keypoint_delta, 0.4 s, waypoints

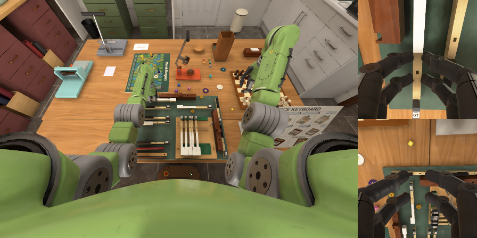R 364 504 444, 0 100 0, 0 0 -100, 21, tips 18 -18 146, 18 18 147, -18 18 147, -18 -18 147. L -186 723 528, 0 100 0, 0 0 -100, 7, tips 18 11 146, 18 -11 146, -18 -12 146, -18 11 146. Base. Head 0 63. Camera 1565, 0 89 45, 100 0 0

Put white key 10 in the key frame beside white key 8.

R500500500500500504500500495t500500500i500500500m500500500r500500500 L527433480498500508502500494t500484493i500524488m500521489r500478489 B500500500 E500499
